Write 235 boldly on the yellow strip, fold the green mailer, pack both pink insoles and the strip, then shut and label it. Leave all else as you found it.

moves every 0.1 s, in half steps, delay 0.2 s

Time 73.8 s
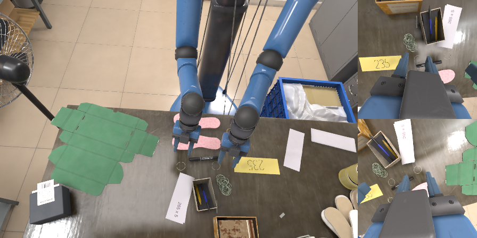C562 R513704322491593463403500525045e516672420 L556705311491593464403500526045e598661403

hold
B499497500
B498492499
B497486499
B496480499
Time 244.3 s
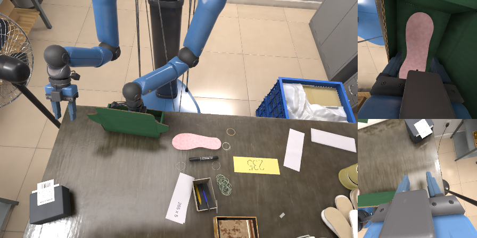C562 R400688348494582443400497506046e428689440 L462735371499600494486493401077e519685429

L581452513487500500500
L606494514494500500500
L620522513
L626528513
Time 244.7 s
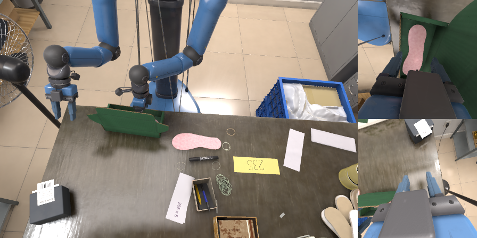C562 R400688348494582443400497506046e428689440 L471719373498599483486483402077e526688435

L625528514
L625528514
L622524499501498498500
L617518471505496497500
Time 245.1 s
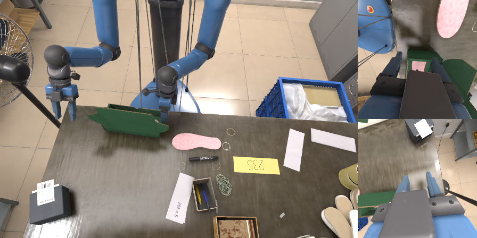C562 R400688348494582443400497506046e428689440 L498724376497599483486483402077e541691449

L605508442511494496500
L584500417515494497500
L568494408515494497500
L556492416514494496500
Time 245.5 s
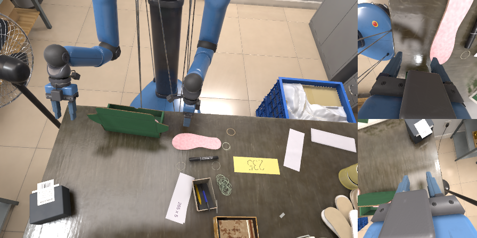C562 R400688348494582443400497506046e428689440 L523728371498599488489487401077e543691452

L544492433511494496500
L532494453507496498500
L519496474504498498500
L508496488
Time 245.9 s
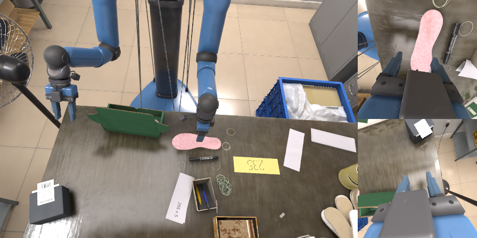C562 R400688348494582443400497506046e428689440 L535727353500600498493498400077e541689431

hold
L500500500
hold
hold
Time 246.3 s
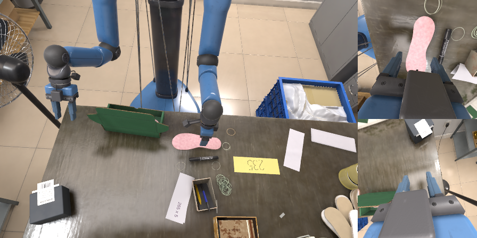C562 R400688348494582443400497506046e428689440 L538726349500600500494500400077e541688426

L498522499500500500511
L498546499
L498556499
L498556499
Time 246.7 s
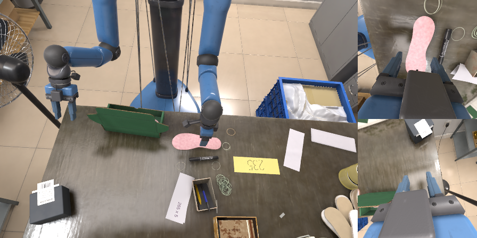C562 R400688348494582443400497506046e428689440 L538728349500600500494500400077e541688427

L498548499
L500534500
L500518500
hold
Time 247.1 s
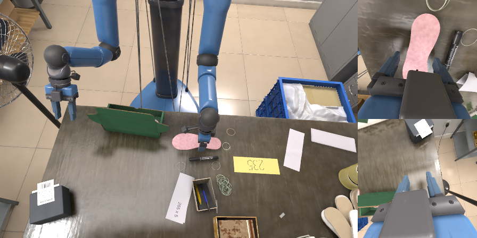C562 R400688348494582443400497506046e428689440 L537740349500600501494501400088e541688428

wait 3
L502498501500500500460
L500498500500500500460
L499500502500500500460
hold
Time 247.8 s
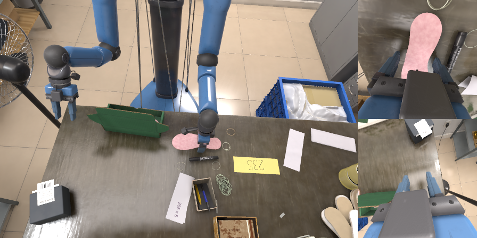C562 R400688348494582443400497506046e428689440 L537743349500600500494500400088e541688428

L500500500500500500467
hold
hold
hold
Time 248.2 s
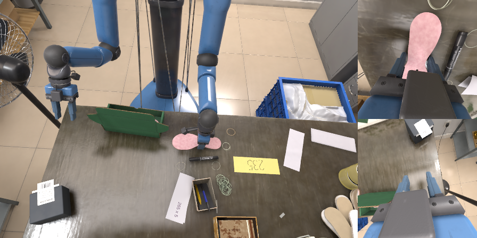C562 R400688348494582443400497506046e428689440 L537743349500600500494500400052e541688428

hold
hold
L500478500
L502452504497500500500
L503432518493502502500
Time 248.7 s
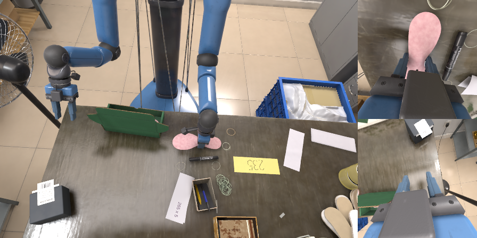C562 R400688348494582443400497506046e428689440 L537742349500600500494501400046e541688428

L504418535489506501500
L504408551483508501500
L496408560479510503500
L459430552482508503500
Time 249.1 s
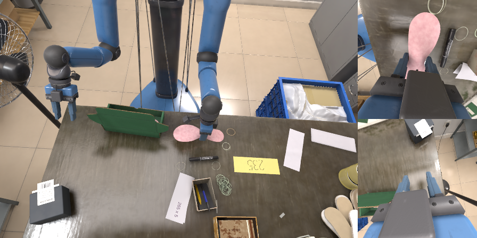C562 R400688348494582443400497506046e428689440 L538726354499600493491493401046e542689433

L418456538486504501500
L391478526
L379492518499502502500
L376498516
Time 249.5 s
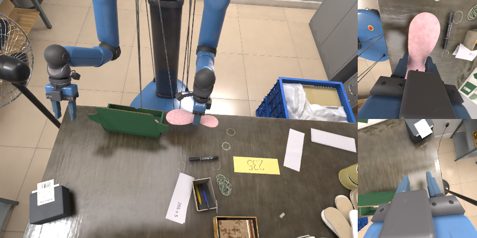C562 R400688348494582443400497506046e428689440 L526713364498598480487480403046e542691445

L378498517500500503500
L378498517
L378500517
L375504514503500503500
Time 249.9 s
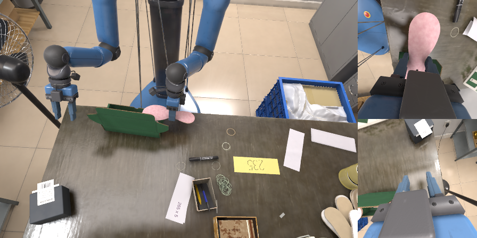C562 R400688348494582443400497506046e428689439 L500712368497598480486480403046e538691442

L376508513507500501500
L386520511511500499500
L400532510513500498500
L438550505511500499500
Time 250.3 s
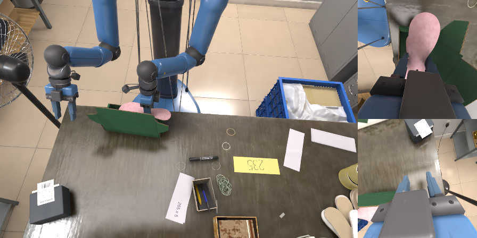C562 R400688348494582443400497506046e428689440 L473713371497599483487483402046e527688435

L472564499510500501500
L493570496508500499500
L498566496507502501500
L500556497504500501500
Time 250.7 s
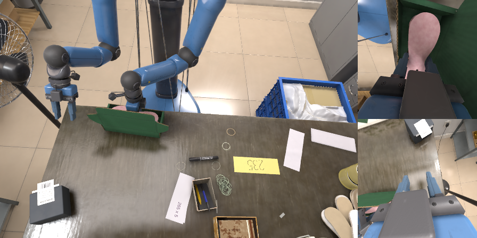C562 R400688348494582443400497506046e428689440 L462725371499600492487492401046e519685430

L498544499503500500500
L500536500
L500530500
L500518500
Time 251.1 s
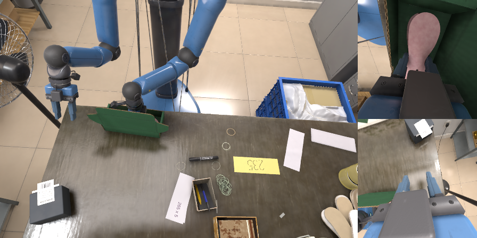C562 R400688348494582443400497506046e428689440 L462737371500600495486495401046e519685429

hold
hold
L500500503499500502531
hold
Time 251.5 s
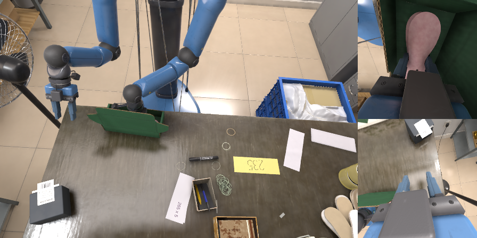C562 R400688348494582443400497506046e428689440 L462740371500600495486495401046e519685429

L500500500500500500500
hold
hold
L500500500
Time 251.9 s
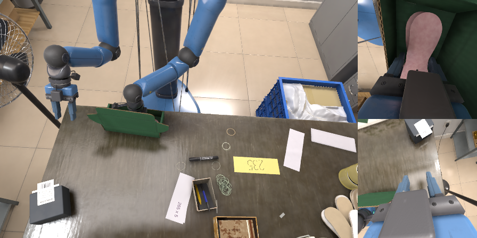C562 R400688348494582443400497506046e428689440 L462740371499600495486495401072e520686429

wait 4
L500496500
L500480500
L500458500
L500434503494500500500
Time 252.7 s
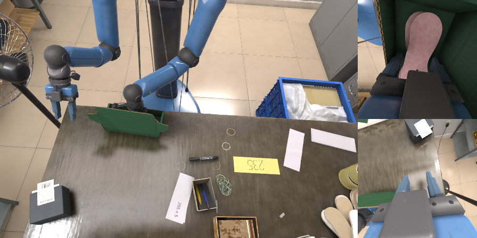C562 R400688348494582443400497506046e428689440 L462740371499600495486495401077e520685429

L505416507489500501500
L530418515486498501500
L558434521486498501500
L590474524492496501500
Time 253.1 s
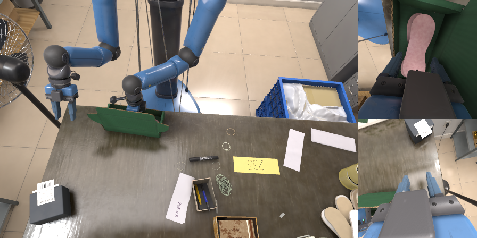C562 R400688348494582443400497506046e428689440 L462726372498600490486490401077e520686430

L611512524500496500500
L620530523504496498500
L619532520504496498500
L616530499504494498500
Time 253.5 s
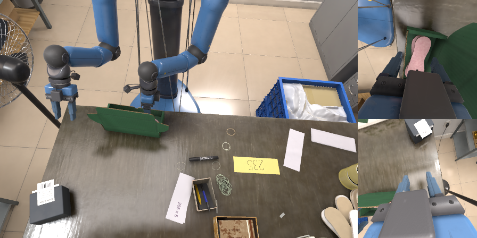C562 R400688348494582443400497506046e428689440 L480719376497599484488484402077e532690440

L608526471506492500500
L584518432507490498500
L562510403507488498500
L549504387507488498500
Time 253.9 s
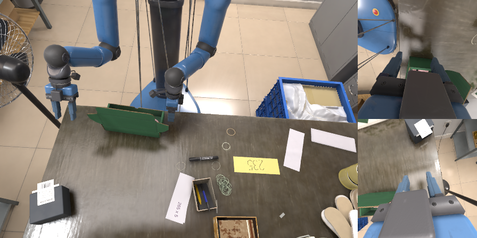C562 R400688348494582443400497506046e428689440 L505726376498599488493487401077e542691450

L544504383507490498500
L544502383507490498500
L545500389507488498500
L539500402506490500500
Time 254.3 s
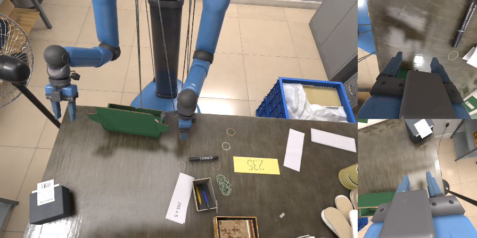C562 R400688348494582443400497506046e428689440 L516727353499600493501494400077e537689432

L532500417506492500500
L525500437503494500500
L516498456501496498500
L508498478
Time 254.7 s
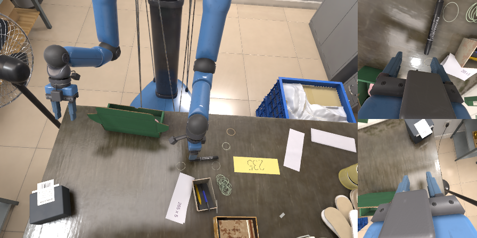C562 R400688348494582443400497506046e428689440 L525728332500600499508499400077e536681410

hold
hold
hold
L500520500500500500473
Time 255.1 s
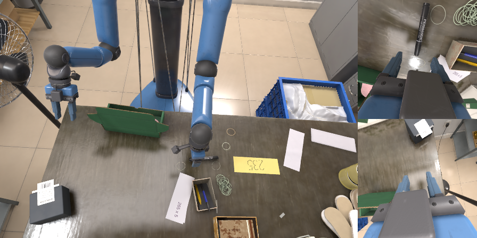C562 R400688348494582443400497506046e428689440 L527728326500600500510500400077e537678404

L501540498
L501546498
L501544498499502502500
L500538500
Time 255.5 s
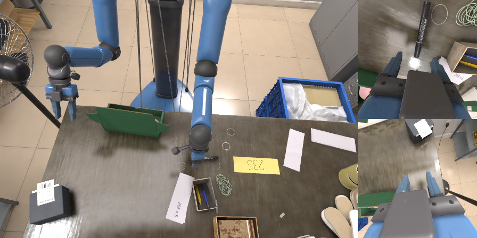C562 R400688348494582443400497506046e428689440 L527732326500600500510500400077e537678405

L499532502500500500500
L500518500
hold
hold
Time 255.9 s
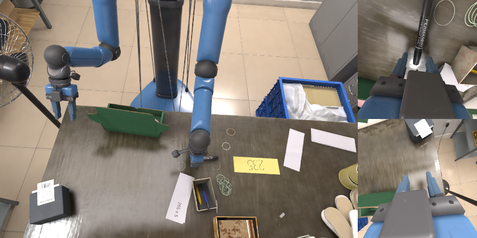C562 R400688348494582443400497506046e428689440 L527741326500600500509500400050e537678405

hold
L499498502500500500460
L499500502500500500460
L500500500500500500460
L500500500500500500460
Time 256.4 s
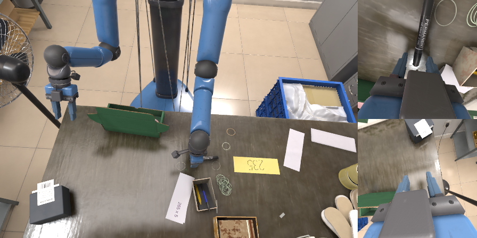C562 R400688348494582443400497506046e428689440 L527741325500600500509500400050e537678405

L500498500500500500467
hold
hold
hold
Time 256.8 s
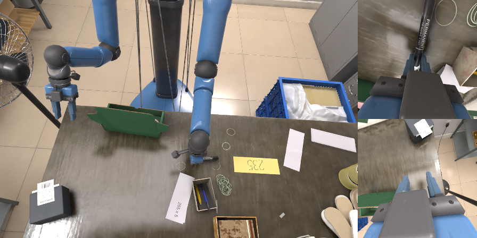C562 R400688348494582443400497506046e428689440 L527742325500600500509500400018e537678405

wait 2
L500484500500498500500
L502470501500494500500
L502476501500484500500
L502490501500474500500
L502496501500470500500
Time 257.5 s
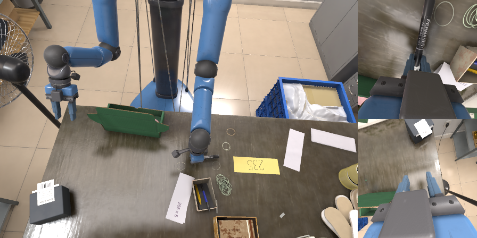C562 R400688348494582443400497506046e428689440 L527738326500600500513500401018e537678405

L503496500500466500500
L503496500500466500500
L503496500500466500500
L503496503500466500500
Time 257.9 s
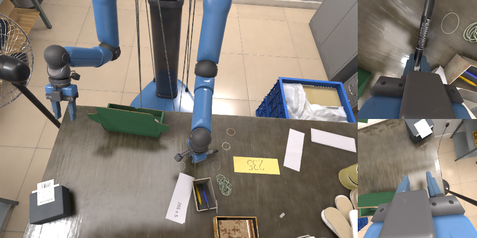C562 R400688348494582443400497506046e428689440 L528737326500600500537500407018e537678405

L503496503500466500500
L502498501500466500500
L502502501500466500500
L503504500500464500500
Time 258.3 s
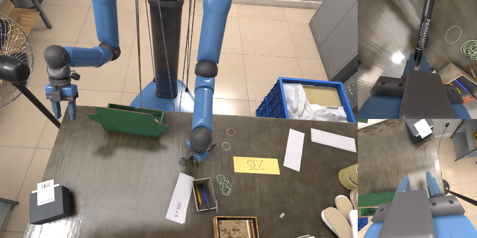C562 R400688348494582443400497506046e428689440 L528736326500600500560500420018e537679405

L503502500500466500500
L502502501500466500500
L503502503500466500500
L503504503500472500500
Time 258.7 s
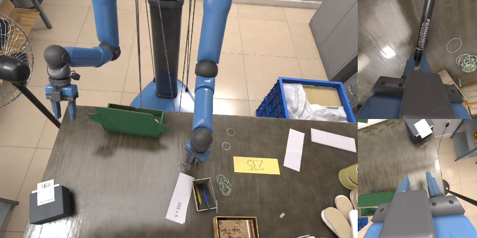C562 R400688348494582443400497506046e428689440 L529737326500600500579500438018e537679405

L502508501500478500500
L500518500500488500500
L500524500500496500500
L500516500
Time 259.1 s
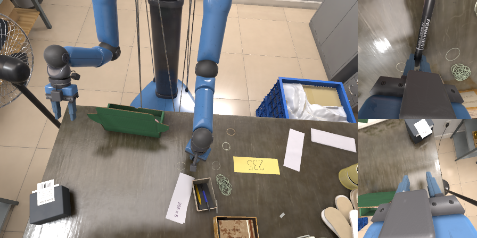C562 R400688348494582443400497506046e428689440 L529739326500600500589500455018e538679406

hold
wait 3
L500500500500500500540
L500500500500500500540
L500498500500500500540
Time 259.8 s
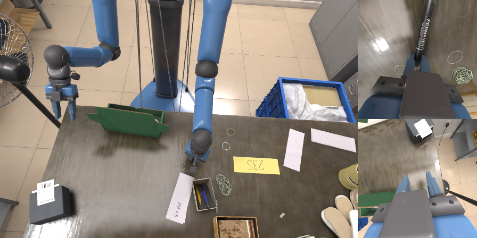C562 R400688348494582443400497506046e428689440 L529741326500600500590500456018e538679406

L500498500500500500540
L500498500500500500540
L500500500500500500540
L500500500500500500539
hold
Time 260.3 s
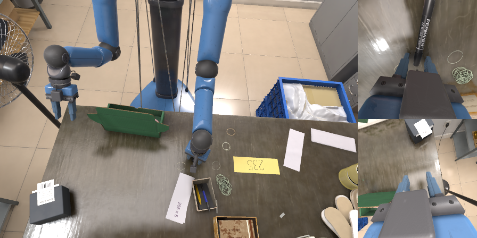C562 R400688348494582443400497506046e428689440 L529741326500600500590500456049e538679406

hold
hold
hold
hold
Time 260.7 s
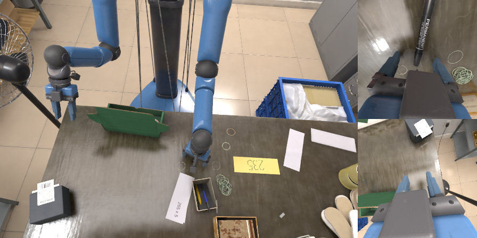C562 R400688348494582443400497506046e428689440 L529741326500600500590500456088e538679405

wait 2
L500488500
L502470501
L510452501500504500500
L527440499500512500500
L556448495500526500500
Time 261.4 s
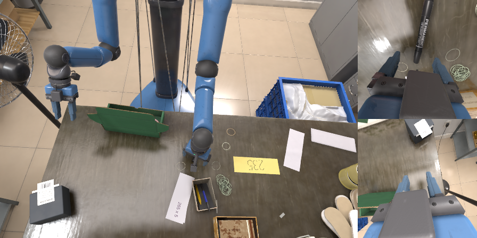C562 R400688348494582443400497506046e428689440 L529737326500600500589500455088e538679406

L593472492500542500500
L616492491501554498500
L623498491501558498500
L623496491500558500500
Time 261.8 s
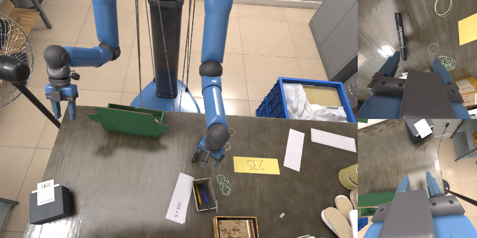C562 R400688348494582443400497506046e428689440 L545728325500600500576500435088e542678405

L621494490500556500500
L621494490498556499500
L620496492498556499500
L611496492501552498500
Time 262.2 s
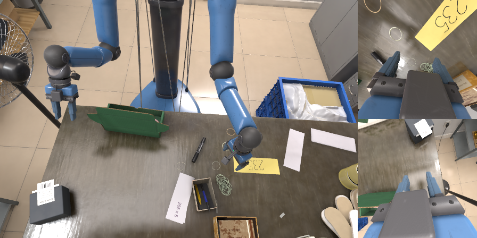C562 R400688348494582443400497506046e428689440 L572727323499600500541501409088e553675401

L595496494501546498500
L573496494498536499500
L554496496498526499500
L531498497498516499500
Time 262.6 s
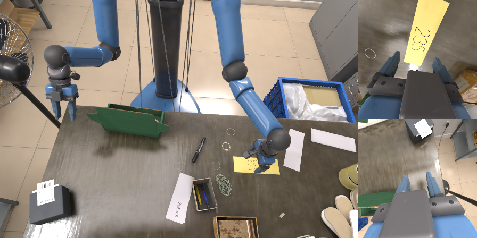C562 R400688348494582443400497506046e428689440 L595727321500600501505501400088e564669395

L513498500
hold
hold
L498500499
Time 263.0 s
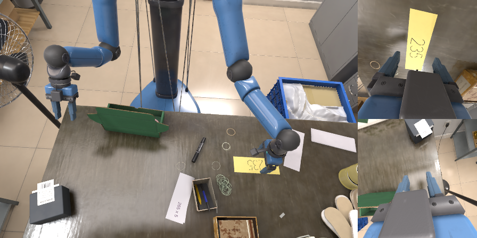C562 R400688348494582443400497506046e428689440 L601726321500600500495500400088e568666394

hold
hold
L500518500500500500504
L500538500
L500550500
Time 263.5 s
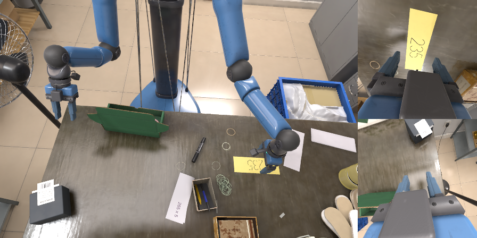C562 R400688348494582443400497506046e428689440 L601727321500600500495500400088e568666394

L500552500
L500544500500498500500
L500532500
L500524500500500500500
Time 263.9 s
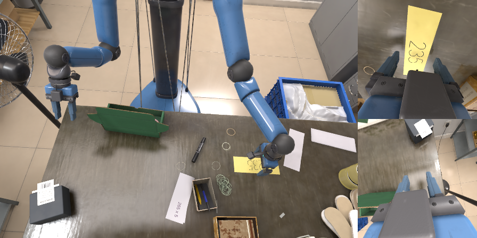C562 R400688348494582443400497506046e428689440 L601737321500600500495500400092e569665393

L499520502
L500510500
hold
hold
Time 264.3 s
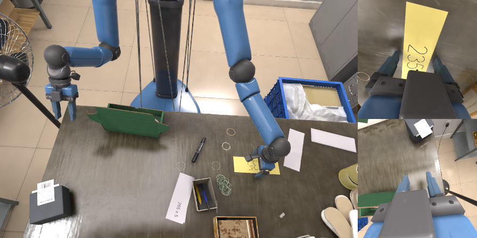C562 R400688348494582443400497506046e428689440 L601743321500600500496500400092e569663391

hold
L500504500500500500468
L500506500
hold
hold
